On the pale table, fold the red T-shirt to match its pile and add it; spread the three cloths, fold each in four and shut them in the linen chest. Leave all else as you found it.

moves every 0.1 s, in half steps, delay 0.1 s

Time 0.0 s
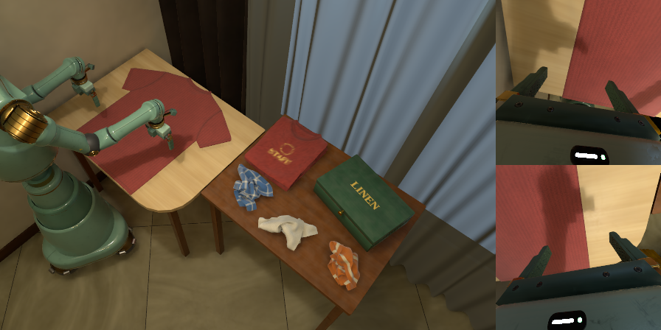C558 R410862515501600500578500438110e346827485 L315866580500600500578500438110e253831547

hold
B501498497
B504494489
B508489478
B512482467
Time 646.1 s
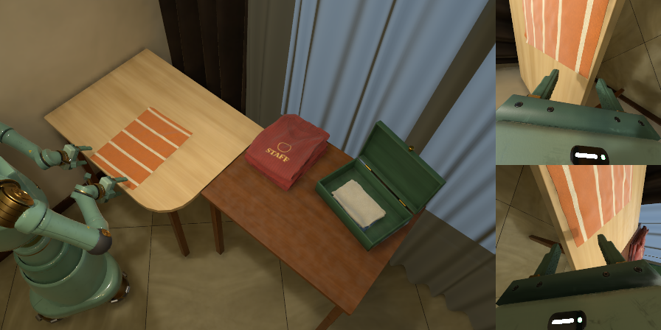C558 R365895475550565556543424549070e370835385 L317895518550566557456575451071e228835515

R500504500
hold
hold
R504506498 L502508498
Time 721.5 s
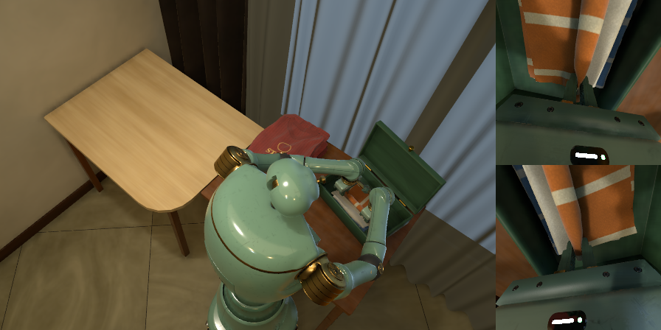C558 R636890431504600503583495555013e609837361 L613890464504600503416506446008e538837469

hold
hold
hold
R498498500500500500510 L498498498498500500510
R496498498500500502504 L496498496498500502508
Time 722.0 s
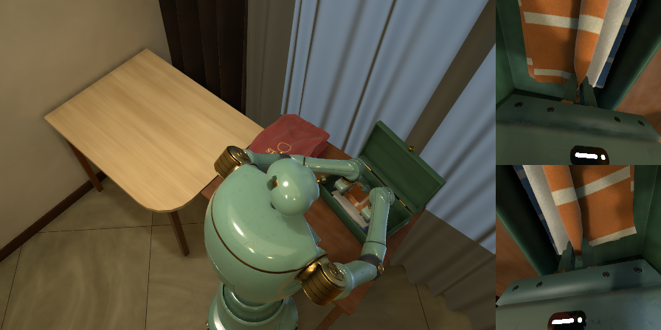C558 R635890431505600503583495555013e609837361 L613890464504600503416506446008e538837469

R494498496500500502504 L494498496498498502509
R492498494498500502500 L492496494
R488496493 L488496493498500502500
R481496489 L484496491
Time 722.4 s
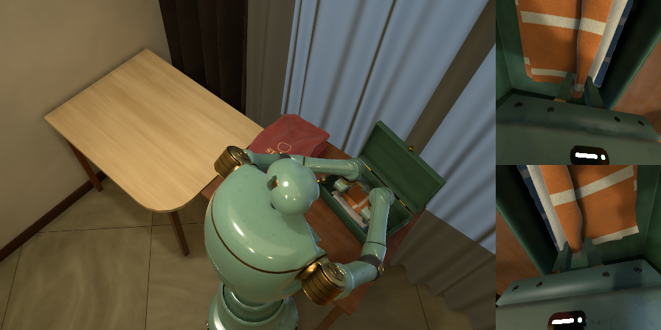C558 R634890430503600502583496555026e608837360 L611889463503600502417504445023e537837469

R477496483498500502500 L479496487498500502500
R477492485 L479494489
R486486491 L486488493
R494472496 L494472498500500502500
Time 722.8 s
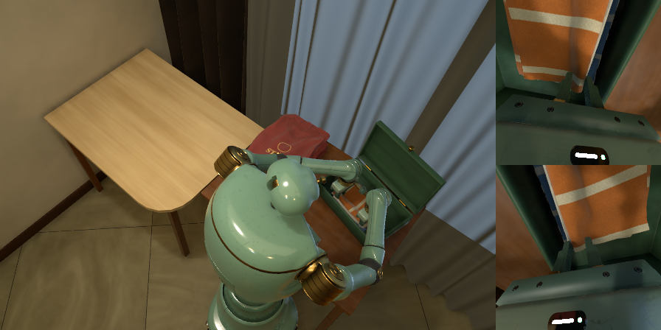C558 R630889428502600502583497555026e608839358 L608889461502600501416502445023e535839470

R498456498500500500503 L496456500500500502504
R502446500502500498500 L500446502502500498500
R504444500504500496500 L500444506504500494504
R508440498504500494500 L504440508504500492500
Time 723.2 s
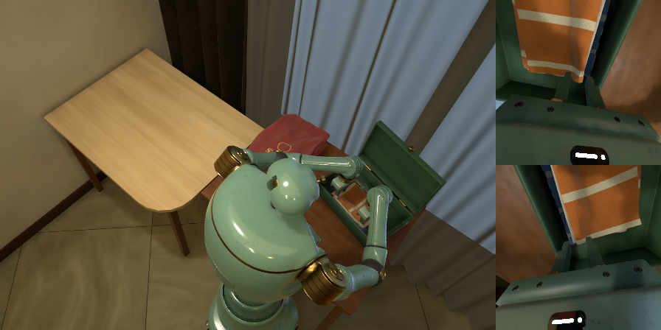C558 R630879427504600503583496555029e611837356 L607879461503600502416504445029e535837473

R512438497504500492500 L506438510504500494500
R512448497504500494500 L504448510504500496500
R510462500 L504460508504500496500
R504480500500500498500 L502480504
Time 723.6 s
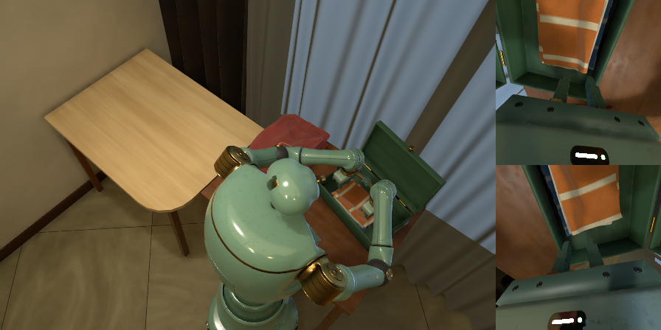C558 R632868427508600506583490555029e614833355 L608868463508600505417509445029e536833476

hold
R500500498500500500500
hold
R500498500 L498498498
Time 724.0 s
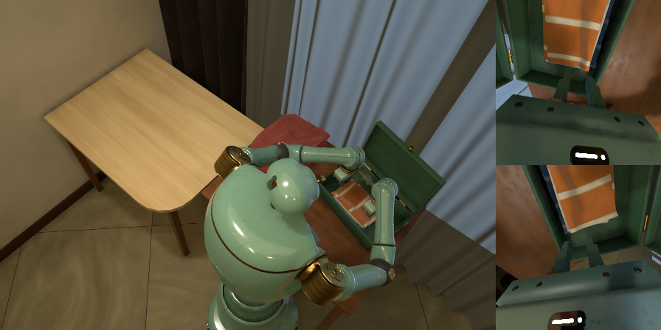C558 R632866427509599506583489555029e616832355 L608866464509599505417510445029e536832477

R500492502504506498500 L494496500
R502484506506512496503 L490494504500500500503
R504474508510518494500 L484490509
R507464512514524493500 L478486511
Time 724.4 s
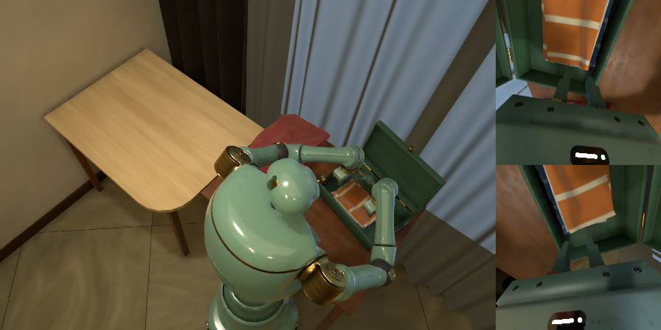C558 R633863428511599508586486549032e616831355 L607865464509599505417510445032e535832479

R511462514514528491500 L474484509
R511462516514528491500 L474484509
R509462518516528491500 L474486511
R511460518516528491503e498496510 L474488509
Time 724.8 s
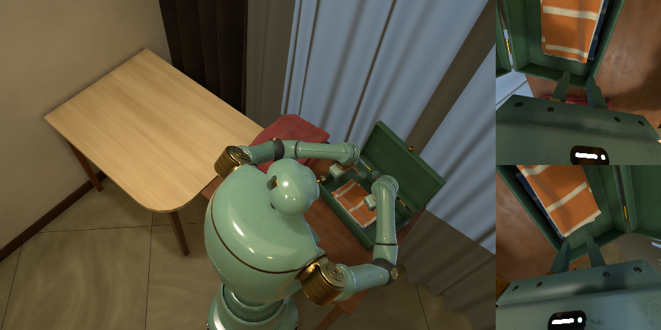C558 R635856430519597515592477531032e617830355 L602862466509599505417511445032e532831483

R511462518514526491500 L472490507
R511462518514526489500 L470490509500500502503
R511460520518526491500 L470490509
R511460522520524493500 L472490509
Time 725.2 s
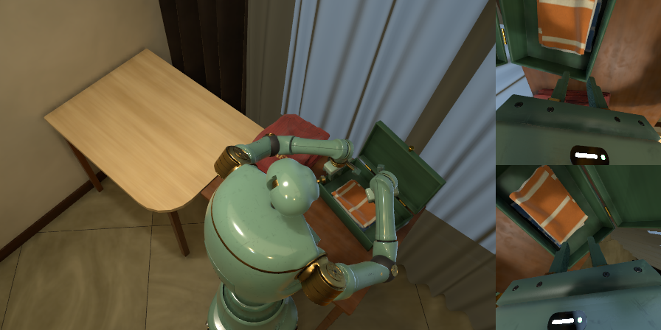C558 R637847435531593521594467506035e618827358 L596859469509599506417510445035e526829489

R509458524522524493500 L470490507500500500500
R509456526522524493503 L468492507
R509458526522524495500 L466494508
R511458528522524495500 L464492508
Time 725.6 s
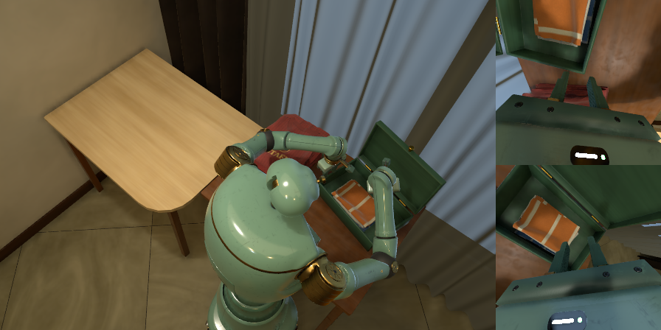C558 R640838440539587529592464483038e617826361 L589858471509599506417511445035e520827493

R511458528522522493500 L464492506
R511458530522522493500 L466494506500500500503
R513462529522522493500 L464496506
R513464529522522493503 L464496506
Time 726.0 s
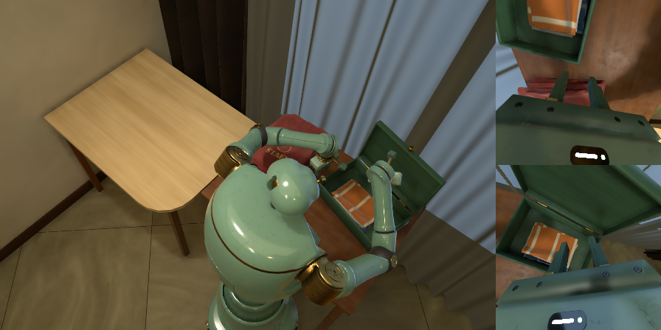C558 R642830446548581535586464465038e617824365 L583856472509599506417511446038e515826496

R515466527524524493500 L464494506
R517468527524522495500 L464494506
R519472529526520497500 L464496506
R521474531528518497500 L464496506
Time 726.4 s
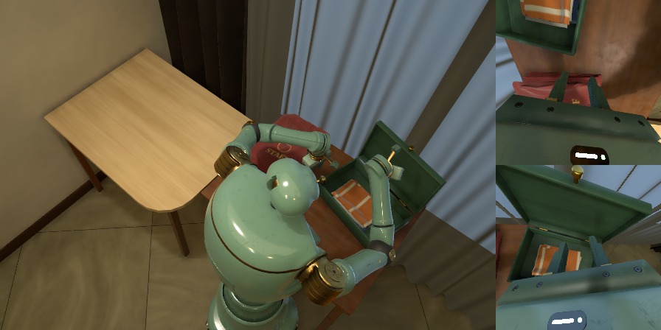C558 R646822453558571539576470443041e616821370 L574855473509599506417511446038e506824500

R524476533528516497500 L464496506
R524476533528516497500 L464496506
R526476535528518497503 L464496506e468498507
R528478537528518499500 L462498504e466498506
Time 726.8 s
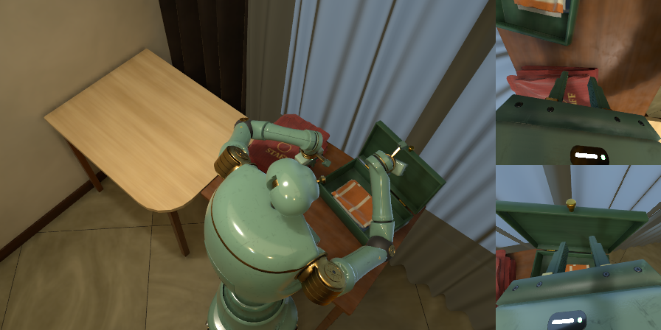C558 R652817460565561545567482428041e615819373 L566855475509599506417511446038e499823503

R528480537528516499500 L462498504e464494506
R528482535528516497500 L462498504e464492506
R523488529522512497500 L470498503e472494503
R517492519514508499500 L480498503
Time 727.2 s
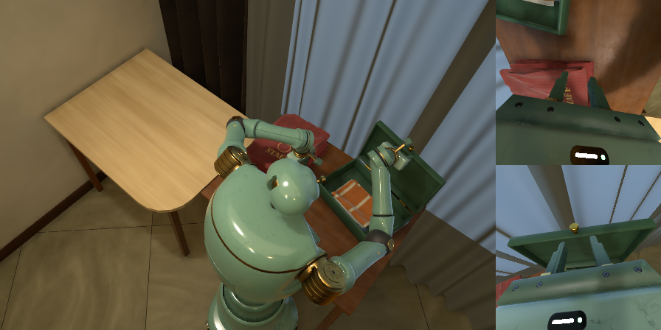C558 R658813468572551547557497418044e614816377 L558854476509599506417511446038e491822504

R508496510508504500500 L490498502
L496500500
hold
hold
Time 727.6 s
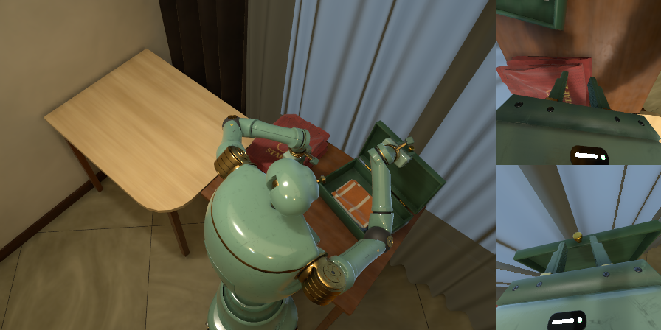C558 R660813470573549548555500416044e614816378 L557854476509599506417511446038e490822504

hold
hold
R506504504
R515510511
R523516517
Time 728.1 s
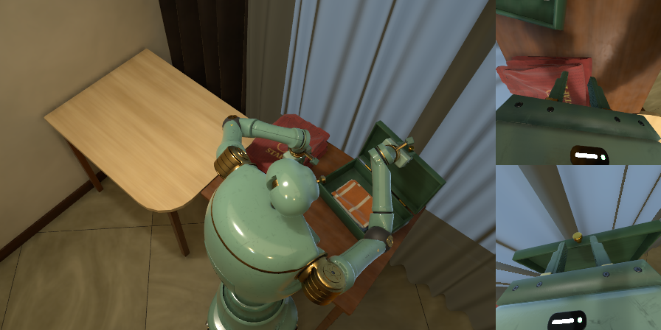C558 R661814471573549548555500416044e614815378 L557854476509599506417511446038e490822504

R527518519500500500496
R525516517
R519514513
R512508507
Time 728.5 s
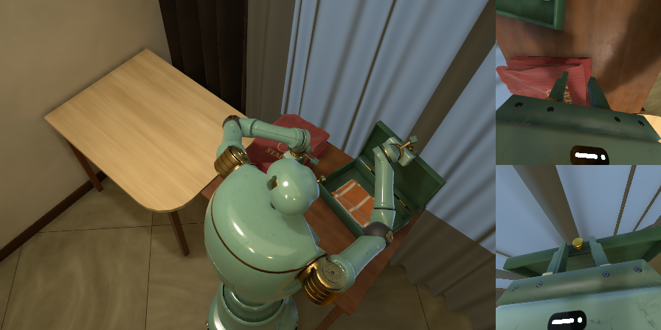C558 R667818475573549547554500416040e613812381 L557854476509599506417511446038e490822504

R506502504
hold
hold
hold
R500500498500500500497
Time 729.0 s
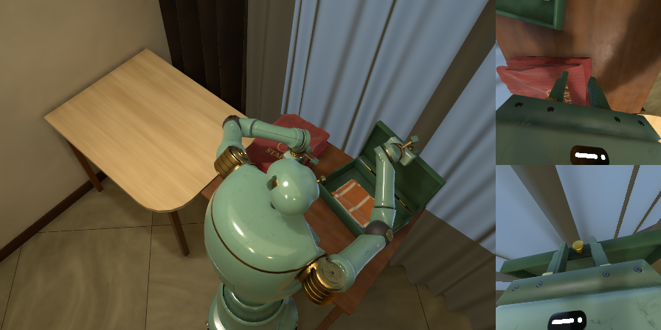C558 R668818476573549548555500416040e613811381 L557854476509599506417511446038e490822504

hold
R498500500500500500497
hold
R500498500500500500497
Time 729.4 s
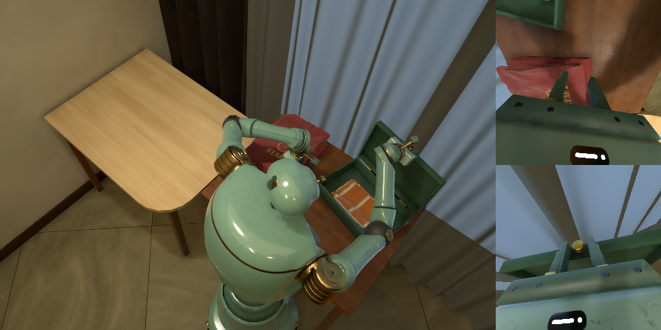C558 R668818476573549548555500416033e613811381 L557854476509599506417511446038e490822504

hold
R500498498500500500497
hold
R498500498500500500497
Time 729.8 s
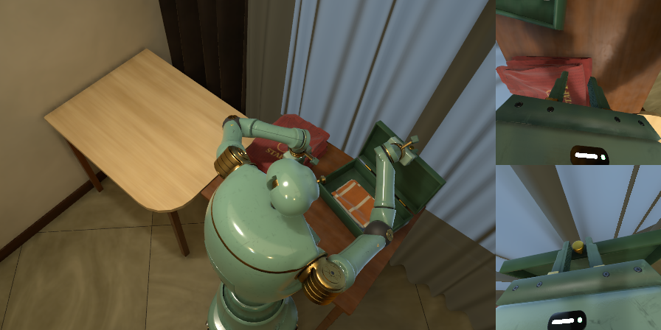C558 R668818476573549548555500416027e613811381 L557854476509599506417511446038e490822504

hold
R500498500500500500497
R500498500
R500498500500500500497
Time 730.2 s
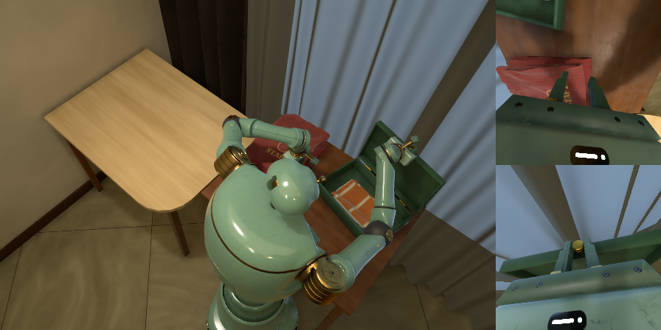C558 R668818476573549548555500416021e613811381 L557854476509599506417511446038e490822504

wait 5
R494498494
R488498491
R479498485
R473498481498500502500
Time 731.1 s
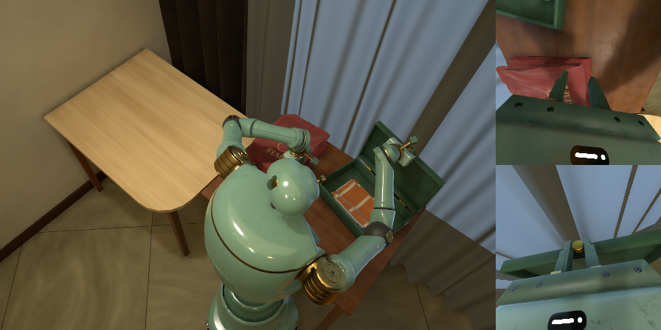C558 R666818474573549548555500416021e613813380 L557854476509599506417511446038e490822504

R465498476496500504500e501518486
R459500472496500504500
R454504468496500504500
R450506466496500506500
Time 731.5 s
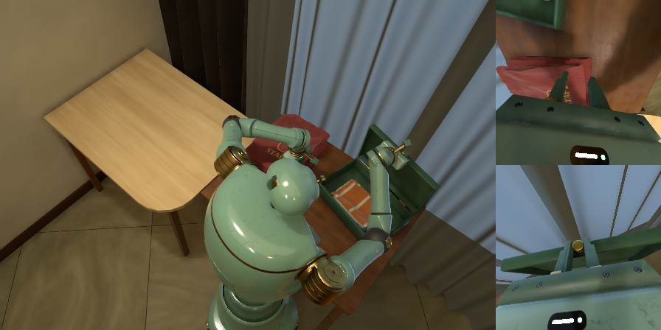C558 R658818469572552547555500416021e613817377 L557854476509599506417511446038e490822504

R448510464496500506500
R450512464494500506500e485532489
R454514468494500506500
R459516470496500506500
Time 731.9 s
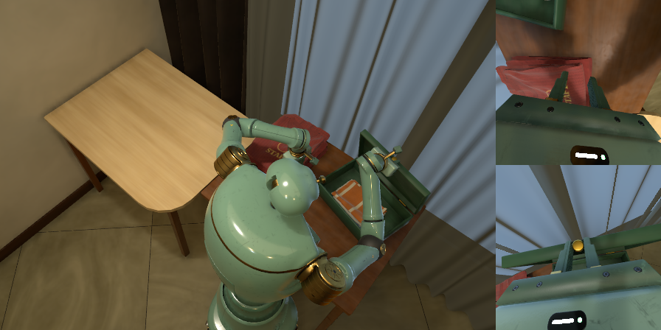C558 R645820461569556545555500416021e609827374 L556854476509599506417511446038e490822504

R461518470496500506500
R463520472496500506500
R469518477
R477516481498500504500
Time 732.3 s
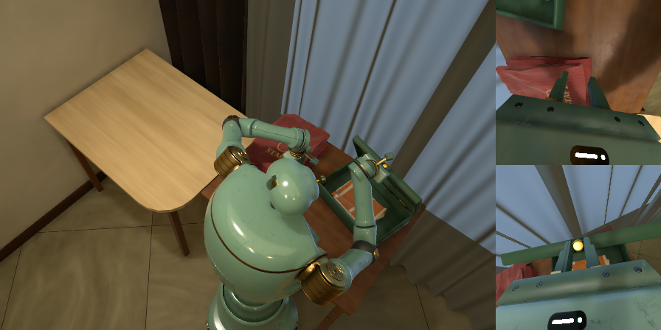C558 R637824456567560544555500417021e604833372 L556854476509599506417511446038e490822504

R489510488
R500504496498502500500
R504502498498502500500
hold
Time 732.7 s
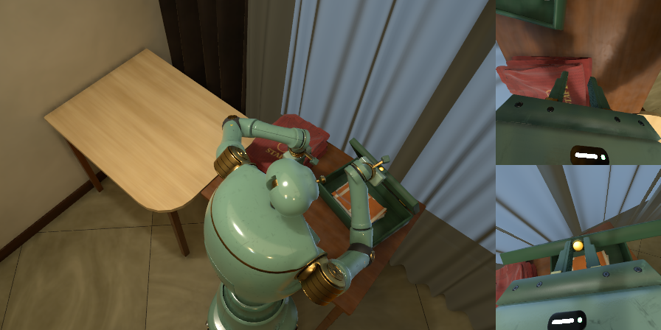C558 R635825455566560544555500417021e603835372 L556854476509599506417511446038e490822504

R502502498
R496508492498502502500e500504496
R487514485496502504500
R475524477496502504500
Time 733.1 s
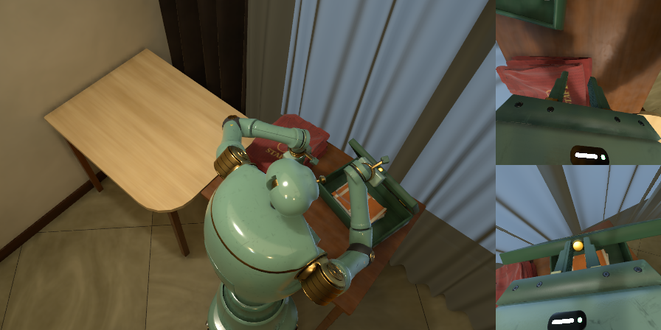C558 R634826454566562543555500416021e603835372 L556854476509599506417511446038e490822504

R465534470496500504500
R458542466494500506500
R460546468494502506500
R460552468494502506500e471534475
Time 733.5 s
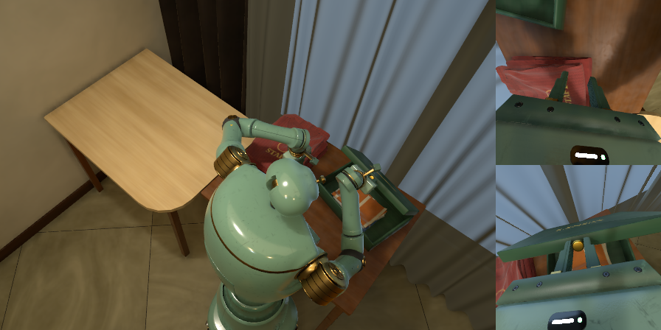C558 R624834447563566541555500416021e594844368 L556854476509599506417511446038e490822504

R463556470494502508500e475530471
R465558472494502508500
R467560474494500506500
R471564475494500506500
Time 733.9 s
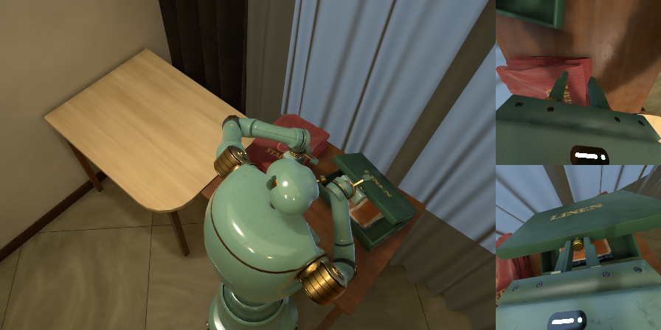C558 R615846441559570539555500416021e589851362 L556854476509599506417511446038e490822504

R475564477494500508500
R479564481492502508500e491514470
R483560483492502508500e497510474
R485556487494500508500
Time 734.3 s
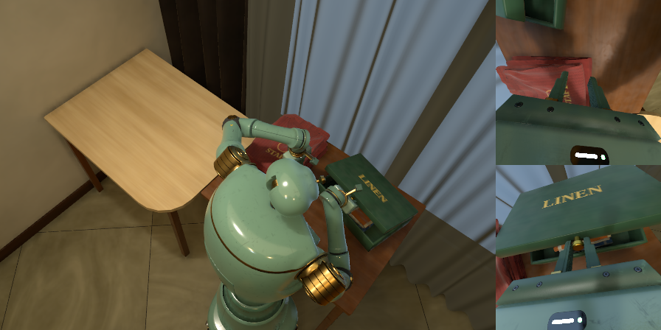C558 R610858438556575536555500416021e586854356 L556854476509599506417511446038e490822504

R489552488496500506500
R492548490496500506500
R494542492496502506500
R496536494496502504500
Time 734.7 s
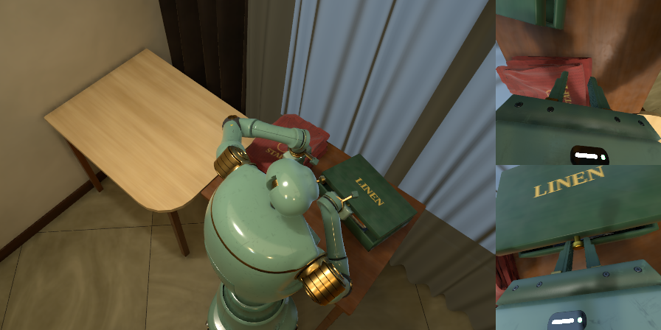C558 R607869436551579534555500417021e586855351 L557854476509599506417511446038e490822504

R498532496496500502500
R500526496496500502500e508498494
R500522498
hold
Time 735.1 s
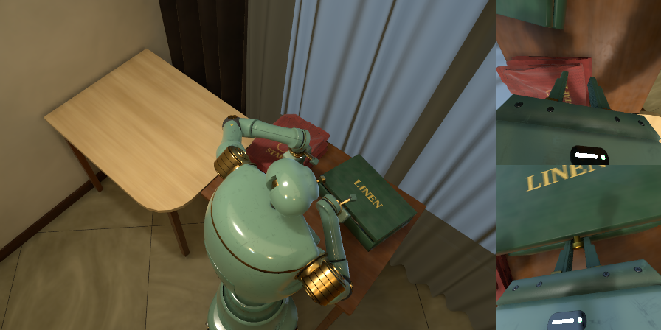C558 R606876435549581532555500416021e586856350 L557854476509599506417511446038e490822504

R502502500500500502500
hold
hold
hold
R504502500
